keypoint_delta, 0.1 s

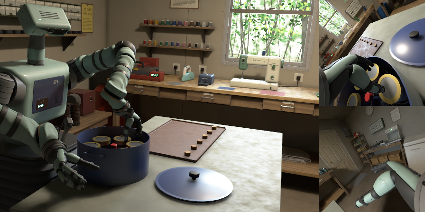R -158 364 778, 93 34 -16, -17 0 -98, 81, tips 13 -10 103, 20 86 105, 5 88 105. L -85 404 1225, -1 100 0, -56 -1 -83, 57, tips 13 -5 105, 20 -77 106, 5 -72 105. Base. Camera 571, 1 23 97, 100 -5 0

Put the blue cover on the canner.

R500500500t500499500i500502500m500500500 L561501487480499516524499486t500500499i500503499m500498500
